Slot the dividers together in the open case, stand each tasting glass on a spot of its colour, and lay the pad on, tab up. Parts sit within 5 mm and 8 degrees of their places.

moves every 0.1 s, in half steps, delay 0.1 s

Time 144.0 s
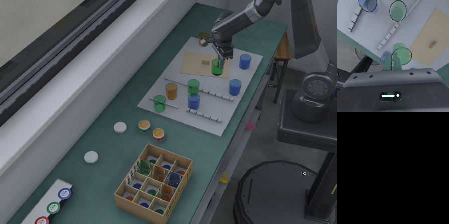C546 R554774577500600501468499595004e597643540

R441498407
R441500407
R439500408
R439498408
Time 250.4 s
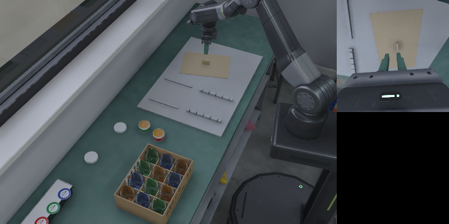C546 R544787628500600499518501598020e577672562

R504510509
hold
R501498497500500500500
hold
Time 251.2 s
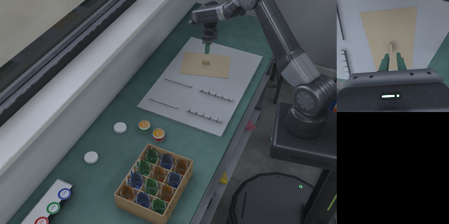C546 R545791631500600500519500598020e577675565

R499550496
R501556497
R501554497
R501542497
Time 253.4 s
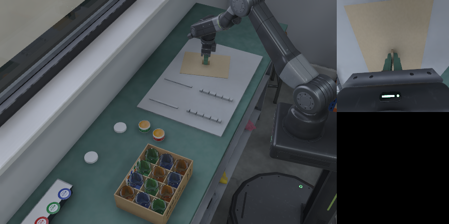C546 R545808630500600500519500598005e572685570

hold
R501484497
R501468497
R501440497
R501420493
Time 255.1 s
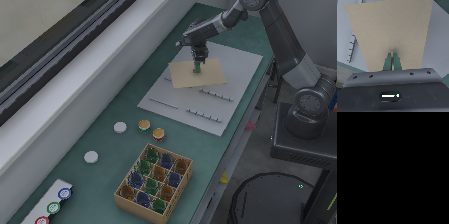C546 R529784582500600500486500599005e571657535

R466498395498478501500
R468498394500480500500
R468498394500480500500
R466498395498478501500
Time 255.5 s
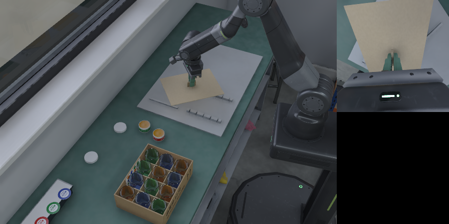C546 R521784559500600500470500595005e568655522

R467500397498478501500
R469500396500480500500
R468498394500480500500
R466498395498478501500
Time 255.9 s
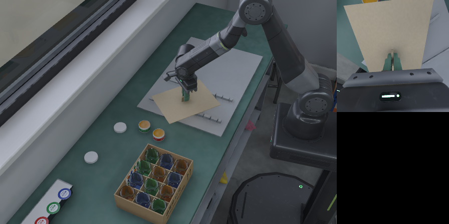C546 R513784536500600500455500589005e565654509

R467498397498480501500
R469498396498480501500
R469498396500478500500
R467498397500478500500
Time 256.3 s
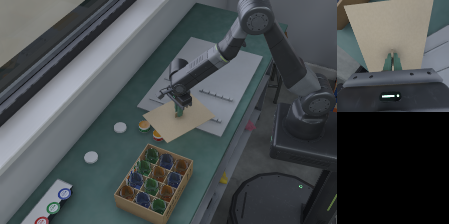C546 R505784513500600500442500581005e563655497

R467500397498480501500
R469500396498480501500
R469498396498480501500
R469498396500478500500
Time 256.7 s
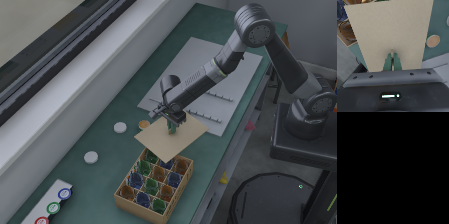C546 R498784491500600500429500571005e560658485

R467498397500478500500
R467498397498480501500
R468498399498480501500
R470498400498480501500
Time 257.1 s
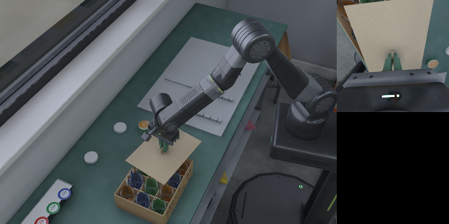C546 R490784468500600500419500559005e558663473

R473500407498480501500
R477504423498484501500
R484510450500490500500
R491514473501494502500
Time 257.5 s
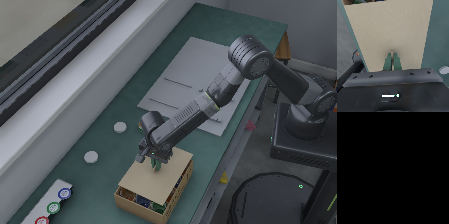C546 R483785448500600500411500547005e555669462

R498508490
hold
R503498503
hold
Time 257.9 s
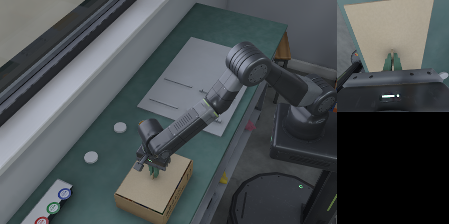C546 R482787444500600500410500544005e554672460

hold
hold
R501498504
R502498506
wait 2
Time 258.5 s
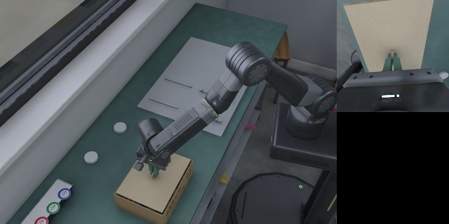C546 R482787444500600500410500544005e554672460

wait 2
R503502501
R503506501
R503510501
R503510501
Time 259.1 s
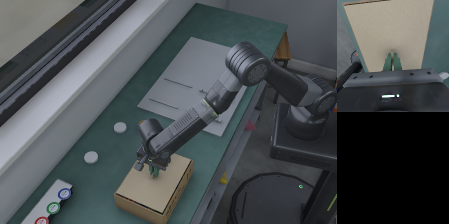C546 R482788444500600500410500544005e554672460

R503508501
R503508501
R501508502
R501504502
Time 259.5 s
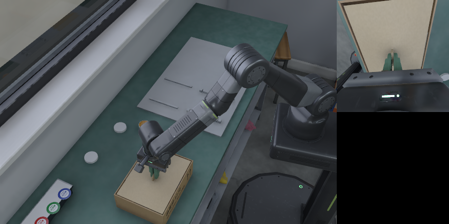C546 R482791444500600500410500544005e553673460

R503500501
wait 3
R503498501500500500515
hold
hold
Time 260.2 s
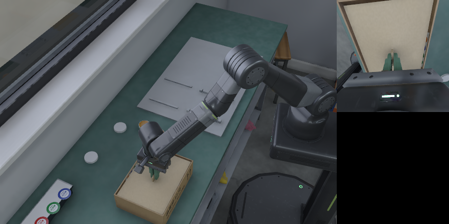C546 R482791444500600500410500544005e553674460

hold
hold
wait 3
R501488502500500500506
R501474502500500500525
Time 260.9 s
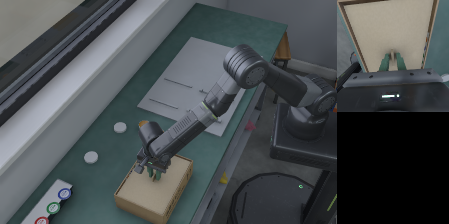C546 R482791444500600500410500544020e553674460

R503450501
R507430501498500501540
R520416507498500501536
R538414515500500500534
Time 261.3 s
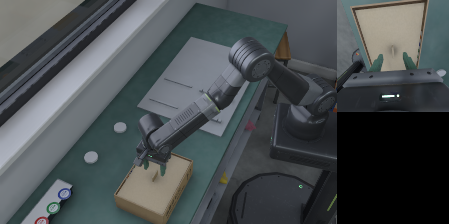C546 R483780445500600500410500544067e556669461

R556422521
R569434526500500500515
R571446525
R563454522499500498505
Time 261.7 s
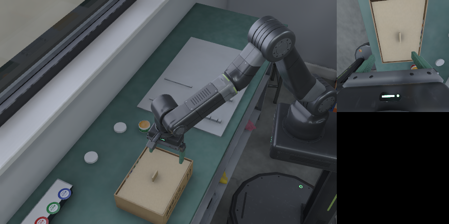C546 R495764449499600499410500544105e569655467

R544468517501500497500
R526480511
R513492506
R505496502
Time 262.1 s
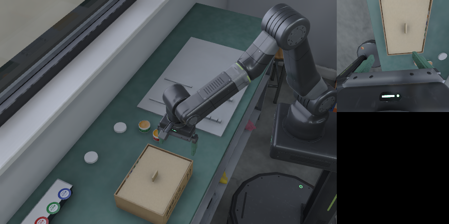C546 R503758452500600500410500544110e578648471

hold
hold
R503498501
hold
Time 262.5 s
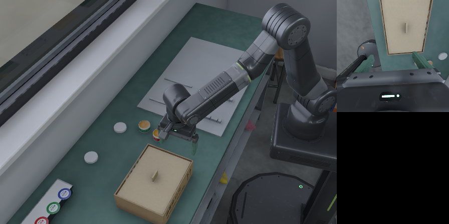C546 R503758452500600500410500544110e578648471

hold
hold
hold
hold
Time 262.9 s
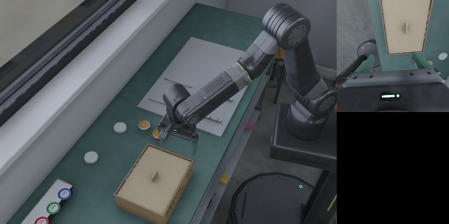C546 R503758452500600500410500544110e578648471

done
